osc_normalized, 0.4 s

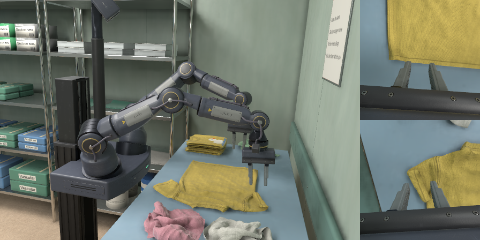R 683 -131 944, 9 -7 -99, -100 -1 -9, 39. L 586 181 964, 0 -5 -100, -100 1 0, 33. Base. Camera 664 -1173 1409, -25 94 -24, 96 27 3

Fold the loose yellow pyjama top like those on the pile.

[0.066, -0.006, -0.132, -0.117, 0.015, 0.233, 0.23, 0.212, 0.057, -0.235, 0.033, 0.007, 0.000, 0.46, 0.000, 0.000, 0.000]
